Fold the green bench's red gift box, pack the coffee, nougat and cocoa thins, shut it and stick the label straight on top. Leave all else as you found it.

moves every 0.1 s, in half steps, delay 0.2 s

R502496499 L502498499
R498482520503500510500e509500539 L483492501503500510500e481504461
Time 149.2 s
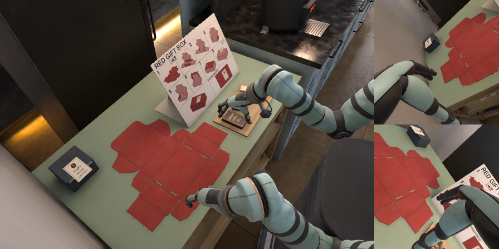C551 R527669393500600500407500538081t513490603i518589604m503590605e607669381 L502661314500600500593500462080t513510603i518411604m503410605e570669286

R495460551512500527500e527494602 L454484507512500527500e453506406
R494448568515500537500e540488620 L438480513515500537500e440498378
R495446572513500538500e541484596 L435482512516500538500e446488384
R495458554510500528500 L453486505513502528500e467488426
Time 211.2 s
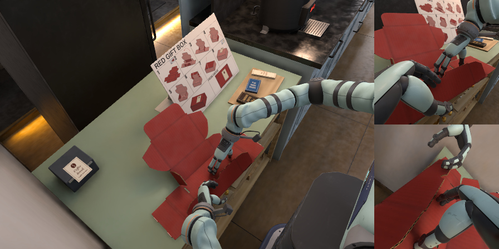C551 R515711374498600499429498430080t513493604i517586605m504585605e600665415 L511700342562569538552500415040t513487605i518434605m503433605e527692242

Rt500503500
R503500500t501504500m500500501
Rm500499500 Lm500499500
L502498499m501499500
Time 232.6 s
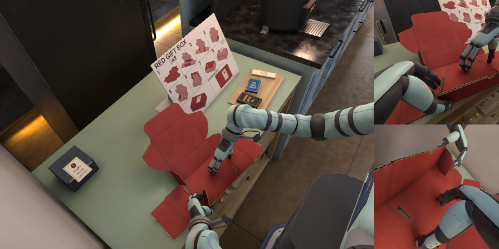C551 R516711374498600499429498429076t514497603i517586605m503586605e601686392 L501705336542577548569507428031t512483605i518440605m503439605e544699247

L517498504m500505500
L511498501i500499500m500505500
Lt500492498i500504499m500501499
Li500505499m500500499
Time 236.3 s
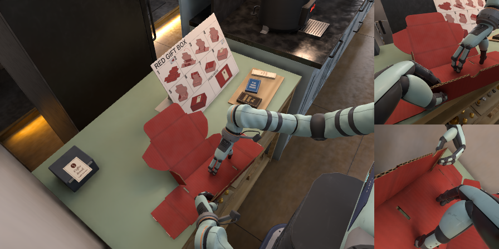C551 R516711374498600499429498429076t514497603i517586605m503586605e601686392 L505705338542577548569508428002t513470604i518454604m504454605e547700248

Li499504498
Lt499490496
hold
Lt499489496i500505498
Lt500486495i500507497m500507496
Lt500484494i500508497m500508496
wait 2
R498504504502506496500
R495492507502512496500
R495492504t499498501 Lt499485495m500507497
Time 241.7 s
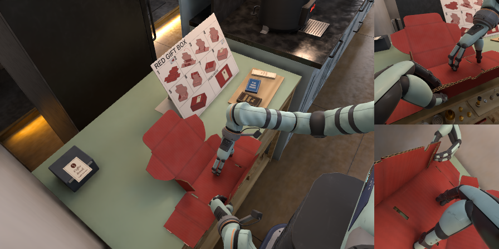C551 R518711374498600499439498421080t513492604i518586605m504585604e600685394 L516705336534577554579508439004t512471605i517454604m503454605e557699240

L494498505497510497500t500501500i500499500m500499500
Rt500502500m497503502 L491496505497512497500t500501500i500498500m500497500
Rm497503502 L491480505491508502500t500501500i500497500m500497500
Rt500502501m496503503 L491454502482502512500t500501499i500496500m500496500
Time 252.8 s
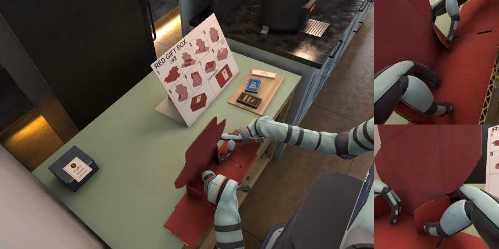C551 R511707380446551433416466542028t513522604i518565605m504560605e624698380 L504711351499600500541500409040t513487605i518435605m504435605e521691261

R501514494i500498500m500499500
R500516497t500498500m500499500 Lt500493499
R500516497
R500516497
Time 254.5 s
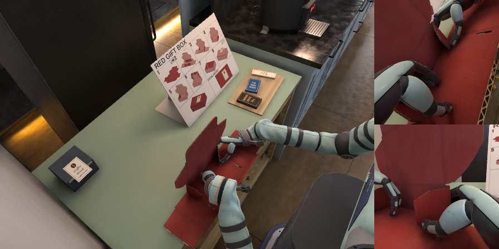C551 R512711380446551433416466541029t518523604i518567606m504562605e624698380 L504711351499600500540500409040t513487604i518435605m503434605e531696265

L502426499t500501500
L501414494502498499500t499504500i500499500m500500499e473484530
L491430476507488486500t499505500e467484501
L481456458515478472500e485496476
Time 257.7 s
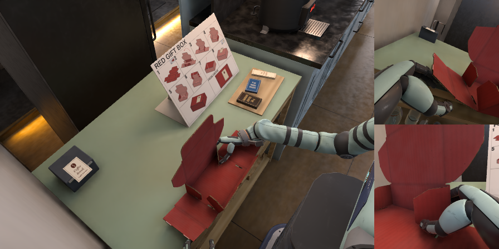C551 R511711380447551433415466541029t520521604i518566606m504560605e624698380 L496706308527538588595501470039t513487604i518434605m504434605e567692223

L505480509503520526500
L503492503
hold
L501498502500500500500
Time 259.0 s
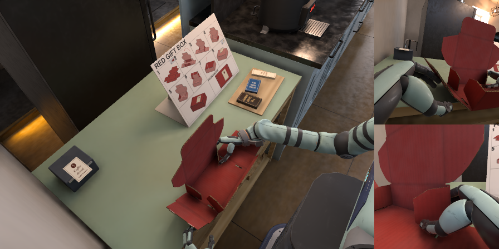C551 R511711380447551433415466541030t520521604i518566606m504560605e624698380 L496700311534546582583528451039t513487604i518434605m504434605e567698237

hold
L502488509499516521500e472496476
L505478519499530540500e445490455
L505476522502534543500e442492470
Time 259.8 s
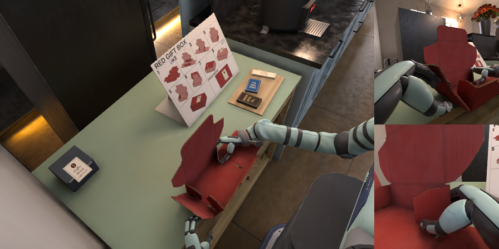C551 R511711380447551433415466541030t520521604i518566606m504560605e624698380 L497697315536557574556551434039t513487604i518435605m504434605e557698236

L505484527503534544500
L505486527501534546500
L503488529501534546500i501498500
L504490530501534546500
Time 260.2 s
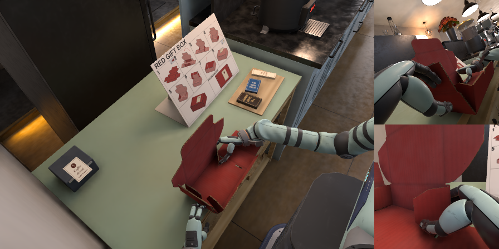C551 R511711380447551433415466541030t520521604i518566606m504560605e624698380 L498694320534566567522564426039t513487604i518435605m504434605e545697239

L504492533501534546500i500498501e454492533
L505494535500534544500i500498501e455492537
L507498536500530541500
L505508537503516529500
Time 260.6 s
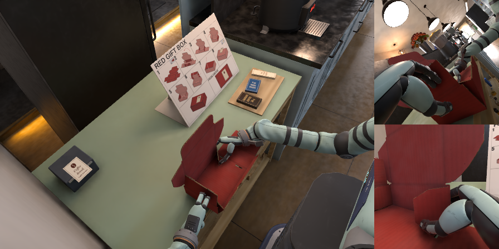C551 R511711380447551433415466541030t520521604i518566606m504560605e624698380 L498692328523577559473564428039t513487604i518435605m504434605e534695244

R502506496 L503520539503502513500
L501530536505496506500i499496500
L497534528504494505500
L497522515
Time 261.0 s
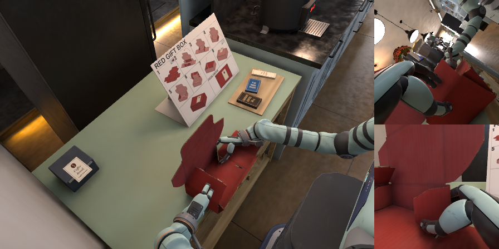C551 R511711380447551433415466541029t520521604i518566606m504560605e624698380 L499694335515580558451557434039t513487604i518436606m504434605e530695251

L499510506498496501500i500502499
Li500503499
hold
L500504500497498503500t500497500i500500501m500499501
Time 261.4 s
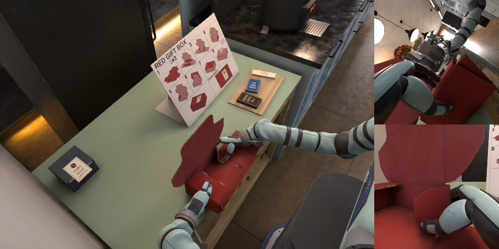C551 R511711380447551433415466541029t520522604i518566606m504560605e624698380 L498699340511579561451557435042t513487604i518431606m503433605e533697255

L497506505495494512500t500495500i500500501
L496508511492490525500
L495512509489488530500t500496500i500499500e524510514
L495516507488488533500t500497500i500499500m500501500e527510511
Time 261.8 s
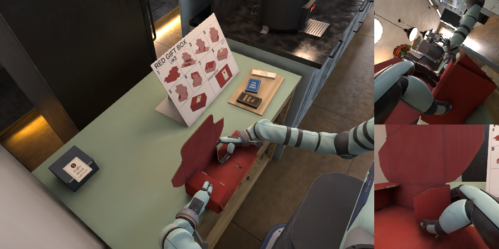C551 R511711380447551433415466541029t520522604i518566606m504560605e624698380 L498699340509579560450556434042t513486604i518429605m503432605e533697255

L494520505488488533500t500497500i500499500m500501500e520506499
L491522505488490533500t500497500m500501500e514504489
L490524503488490533500t500497499i500505500m500503499e516504494
L488526502488492536500t500496499i501508501m501505500
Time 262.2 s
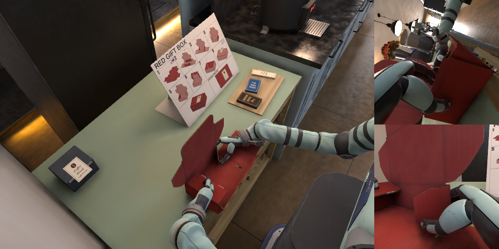C551 R511711380447551433415466541029t520522604i518566606m504561605e624698380 L496701342483582555444537426042t513481604i517424605m503428605e538698256

R500504497 L487530503487492537500e519506498
L484534503485492536500e510502490
L481538502482494535500e513504494
L478542502482494535500
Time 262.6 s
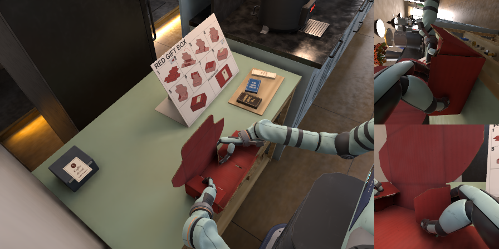C551 R512711380447551433415466541029t519522604i518567605m504561605e624698380 L495702342460577550440520422044t513477604i515418604m502424605e541699255

R496502501 L496500501501500492500
L494500502501500494500i506515503
hold
R502500499500500500500 L499502498t501495499i501506500
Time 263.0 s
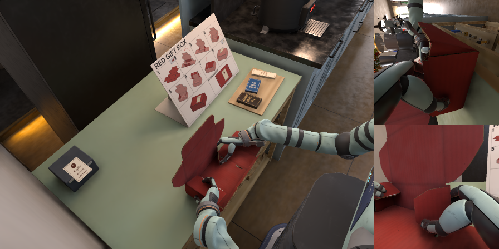C551 R512711379447551432415467541030t519522604i518567606m504561605e624698380 L496702343452571551438514422044t513478604i513417604m501425605e542699253

hold
hold
Li500506501
hold
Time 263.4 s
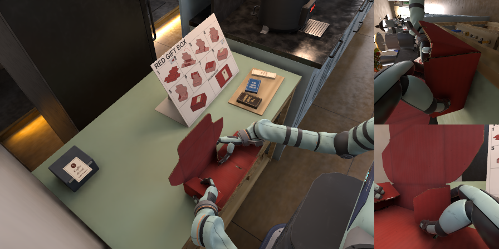C551 R511711380447551432415467542030t519520604i518566606m504560605e624698380 L494702343449570550438510422041t513480604i516422605m503429605e543700253

Le505500506
Le519504520
Le532508536
Le527508532
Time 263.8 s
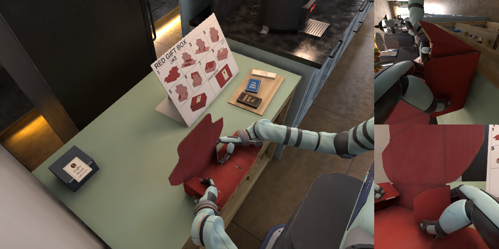C551 R511711380447551432415467542030t519520604i518566606m504560605e624698380 L494702343448570550438510422041t513479604i515422605m503429605e543700254

Lt502495499
hold
hold
R500504497503502500500 L502496493505502481500e474494478
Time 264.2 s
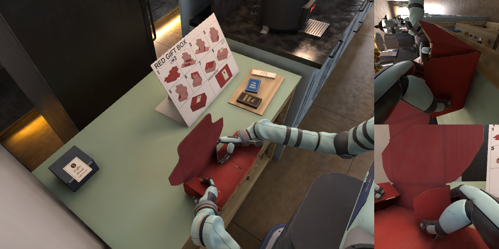C551 R511711380447551432415467542030t519520604i518566606m504560605e624698380 L494702343448570550438510422041t513479604i515422605m503429605e548701259

R501504494503504500500 L507488489511504460500
R501504494501506502500 L507484486514504452500t503493499i501507501m500502500
R501506494 L505482488514506452500t503492498i500506500m500502499
L505484488514510454500t502490498i500505500m500503499
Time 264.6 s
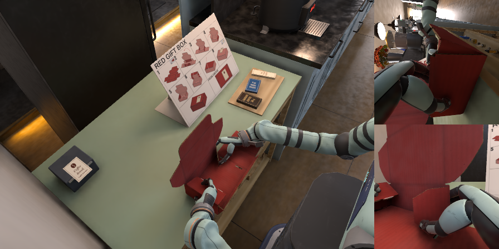C551 R511711379445551434416466543030t520520604i518565605m504560605e624698379 L496701342464576554440525424039t514480604i516425605m504431605e543700255

R502506496503502500500 L503488487513512456500t502489498
L500492487514516457500t502491498i500503500m500502500
L501492486514516457500t501495499
L500490482512512459500t498497499i502503499
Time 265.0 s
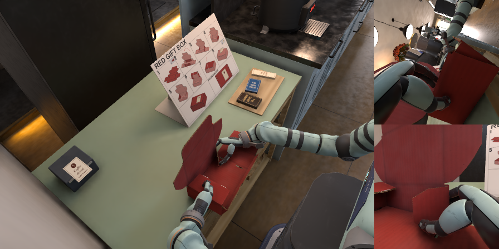C551 R511711379444551435417466544030t521520604i518565605m504560605e625698378 L497698339495577564448553433032t515477604i516430606m504434604e537698251

L499490477509508461500t498497500i502502500
L498488466501496463500t498497500i501502500m500501500
L497486456491484464500t498511501i501505500m500503500
L504488455487472462500t499514501m500503501
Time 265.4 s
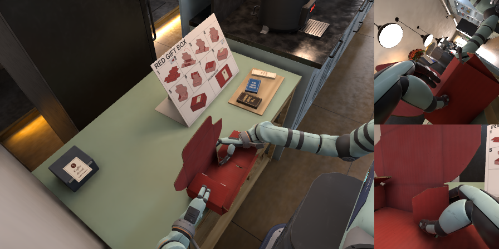C551 R511711379444551435417466544030t521520604i518565605m504560605e625699378 L498697335523568569463572441028t514474603i517433605m504435605e532695249

L510492458484466462500t499515501i500503500
L510496474490476475500t500505500e541504474
L505498491497490490500t500499500
hold
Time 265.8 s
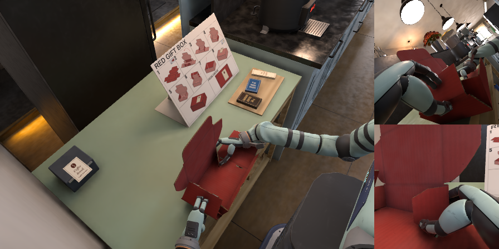C551 R511711379444551435417466544030t521520604i518565605m504560605e625699378 L499694325528569567497571429037t512487605i518437605m504437605e538695238

hold
R500498500500500500500 Lt500498500
hold
hold
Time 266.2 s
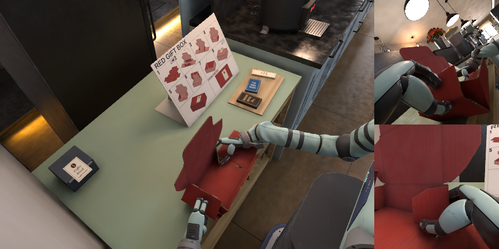C551 R511711379444551435417466544030t521520604i518565605m504560605e625698378 L499694325528568568500571429035t512485605i518437605m504438606e541695237

hold
hold
R502504499 L507496489499486486500
R502506499 L515496480499472470500
R502506499 L518500478502466462500
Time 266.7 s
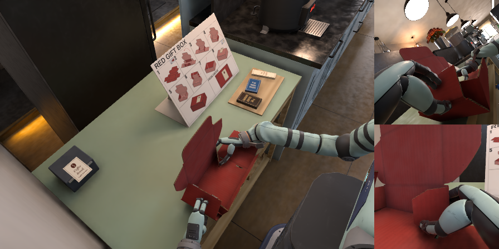C551 R511711379444551435417466544030t520519605i518564605m504560605e625698378 L499695325528568568500571429034t512484605i518437605m504438606e541695237

L515508477505464459500
L512516483510464458500
L510522487517462460500e586504509
R500504500 L509530492522462464500e578498506
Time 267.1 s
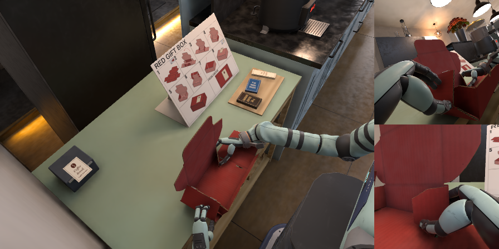C551 R511711379444551435417466544029t520520604i518565605m504560605e625698378 L502695320528560575535566434034t512484605i518437605m504438606e555697233

L507536496524466470500e565494503
L503526497514478483500e537496503
hold
hold
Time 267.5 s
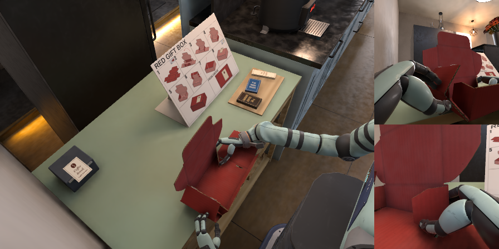C551 R511711379444551435417466544030t521520604i518565605m504560605e625698378 L503700319521543588566560455034t512484605i518437605m504437605e572696234

hold
R500506497500496500500 L504506505510500490500t500506500i500494500m499496500e501500502
R501506494501492502500 L505512503519500482500t500512500i500489500m499489500e503500503
R501506492501488502500 L505516503518500485500i500489500m499488500e501502504
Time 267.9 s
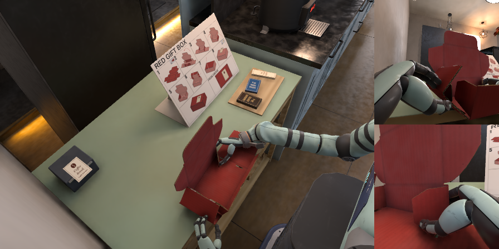C551 R511711379444551435417466544029t521520604i518565605m504560605e625698378 L503702318516538591572559463035t512484605i518437605m504436605e574696235

R501506492500488500500 L504514502514500489500m499490500e500502503
L506512501508500494500m499494500e499500498
L507510499m500501500e498498494
L511502504499502498500
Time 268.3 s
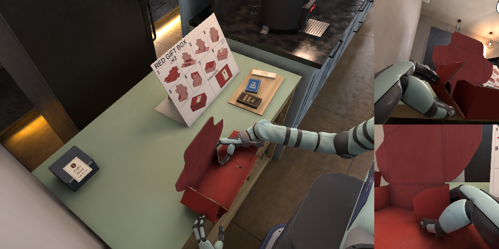C551 R512712378449550430414465538027t521523604i518566605m504560605e623698381 L503705318518523596579555472057t512495605i518426605m503424605e575696236

L513490513m501504500
L515484518i499505501
L517484520i499506501e501498492
L519484523i498507501e493496485
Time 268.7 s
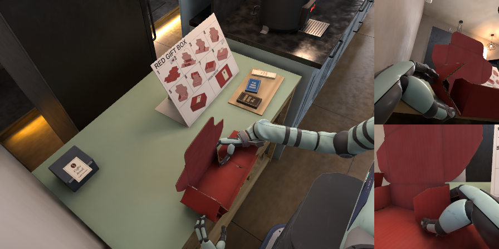C551 R512712378449550430414465538027t520523604i518566605m504560605e623697381 L505705319518522596580554472061t512496605i519421605m503424605e575696235

L520484525i498508500m500503500e489496483
L519486523i498508500m500504501e490496488
L518488522i499507500e492498494
L514492520m500504500e496500498
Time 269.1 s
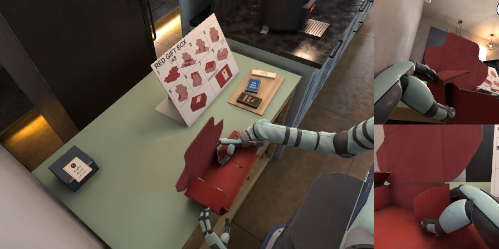C551 R512712378449550430414465538027t520523604i518566605m504560605e623697381 L509702324519522596580554472060t512496605i518423605m504423605e575695232

L510496515
L506496508
Li501500500
Li500499500m500501501
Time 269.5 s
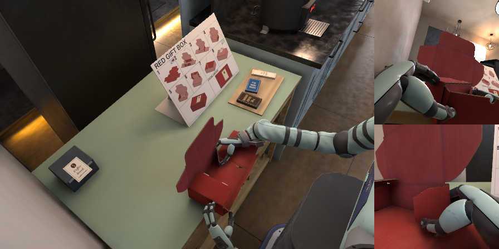C551 R512712378449550430414466538027t520523604i518566605m504560605e623697381 L511701328519522596580554472055t512496605i517429605m503426605e574695232

Li500498500
Li500498500
Li500497500m501500501
Lt500498500i501503500m501503500
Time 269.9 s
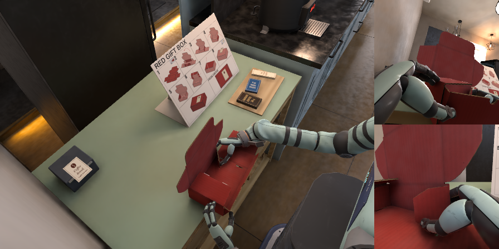C551 R512712378449551430414466537028t520523604i518566605m504560605e623697381 L511700328518522596580554472055t512496605i517429605m503427605e574695232

Lt500492500i501505500m500505500
L501494504t500490500m500505500
L501494504498500501500t500496500i500505500m500505500
L501494504t500502500i500505500m500505500
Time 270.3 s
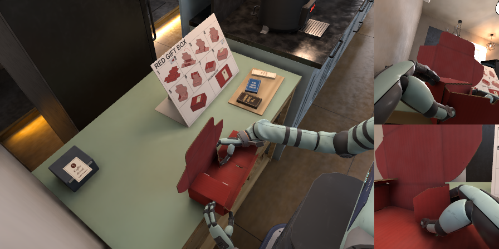C551 R512712378449551430414466537028t520523604i518566605m504560605e623697381 L511700328518522596580554472053t512494605i518429605m504427605e574695232

L501494504
L501494504501500502500i500499500m500505501
L501494504t501495500i500503500m501501501
L501494504500500500500t501492499i500504499m501501500
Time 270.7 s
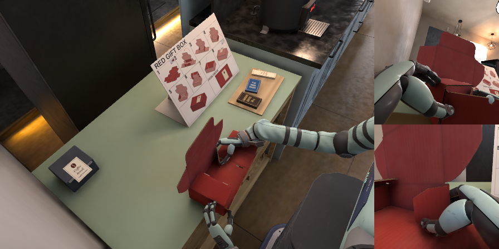C551 R512712378449551430414466537028t520523604i518566605m504560605e623697381 L511700328518522596580554473048t512493605i518434605m503431605e574695232

L501494504t501492500
Lt501492500i500504500m500502500
L501496502i500504500m500503500
Lt500494499
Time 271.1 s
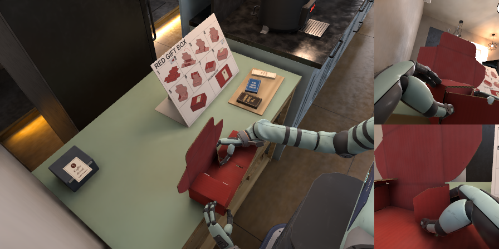C551 R512712378450551430414466537028t520523604i518566605m504560605e623697381 L511699328517522596580554474043t513490604i518437605m503432605e574695232

Lt500493499i499504499m501504500
L501496502
L500490503497500503500i500504500m501505500
L500484503495498504500
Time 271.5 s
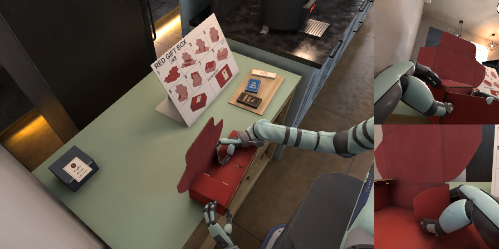C551 R512712378449551430414466537028t520523604i518566605m504560605e623697381 L511699328517522596580554474040t513488604i518438605m503433605e574695232

L502484506
L505488509498500501500t501493500i500503500m500503500
L505492509t501493500
L506496511i500502499
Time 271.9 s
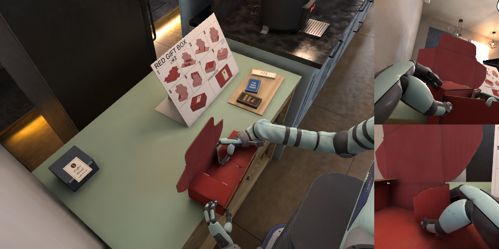C551 R512712378449550430414466537028t520523604i518566605m504560605e623697381 L510697329515524596580554474035t512487604i518442605m504436605e573695231

L506500511
L506502511t501493499
L505502512
hold
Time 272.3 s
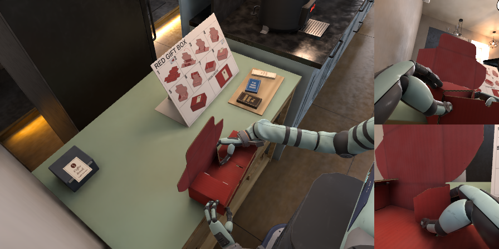C551 R512711378449550430414466538028t520523604i518566605m504560605e623697381 L511697329515525596580554474034t512487605i518444605m503436604e573695231

L503500510
R499506493
hold
hold
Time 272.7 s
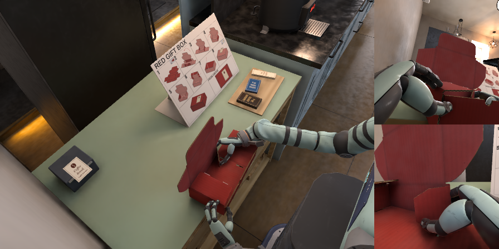C551 R512711378449550430414466538027t520523604i518566605m504560605e623697381 L511698329515525596580555474033t512486604i518444604m503436604e574695232

hold
hold
hold
L496502501506522501500
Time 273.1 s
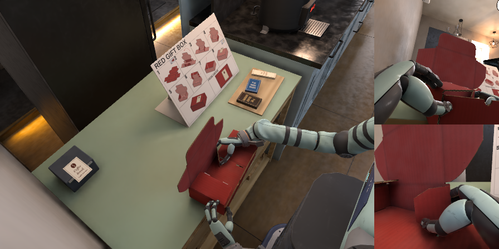C551 R512712378449550430414466538027t520523604i518566605m504560605e623697381 L511698330514525596580555474033t512486604i518444604m503436604e574695232

L489504493510542502500
L485502492508550504500
L486500493505548503500i500500501
L492498496501530502500t499499500m500503500
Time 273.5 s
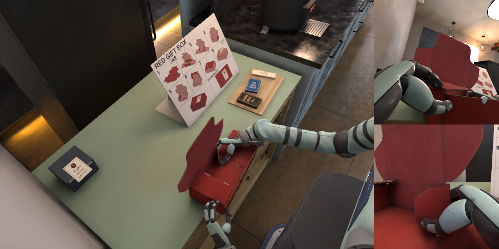C551 R512712378449550430414466538027t520523604i518566605m504560605e623697381 L511698329528521594574557465031t513484604i518444604m504436605e567696231

L499498498i500499500
Lt500503501i500493501m499501501
hold
hold
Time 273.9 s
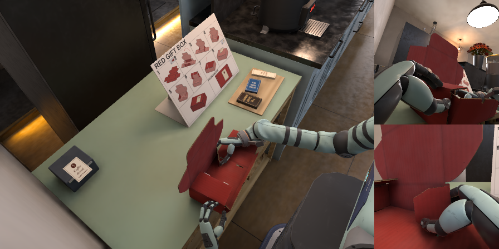C551 R512712378449550430414466538027t520523604i518566605m504560605e623697381 L509698327548520585564559451028t513481604i518444605m504437605e554695230

Lt500501500
Lm499501500e513508515
Le529516535
Le538520546
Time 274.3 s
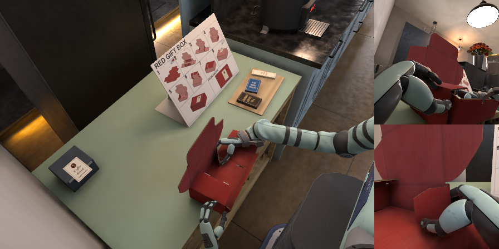C551 R512712378449550430414466538027t520523604i518566605m504560605e623697381 L509698327548520585564559450034t513484605i518437606m504437606e554695229

Le535518549
hold
Lm500502499
hold
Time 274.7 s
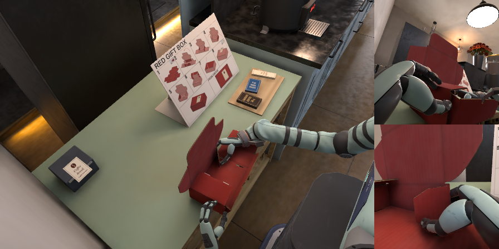C551 R512712378449550430414466538027t520523604i518566605m504560605e623697381 L509698327548520585564559450034t513484604i518437606m503437605e561699238

hold
hold
hold
Le506502511
